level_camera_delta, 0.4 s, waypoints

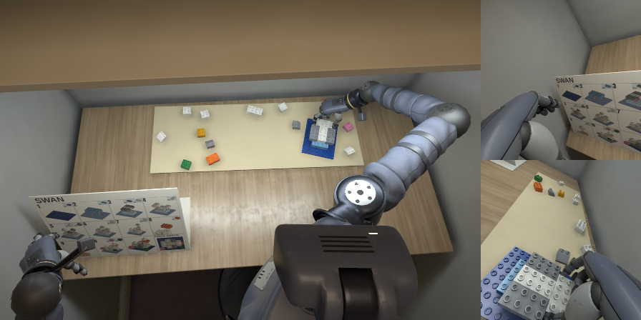R 354 1044 576, -3 98 -18, -97 2 24, 38, tips 15 10 125, 15 83 125, 6 45 62, -10 42 56, -22 42 51. L -402 758 57, 0 100 0, 74 0 -68, 96, tips 15 12 123, 21 -106 124, 4 -106 125, -13 -107 122, -28 -104 102. Camera 1098, 2 93 37, 100 -2 0

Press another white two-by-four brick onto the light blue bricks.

R500500500500500500503t500497500i500502500m500500500r500499500l501500500 L500500502500500500500
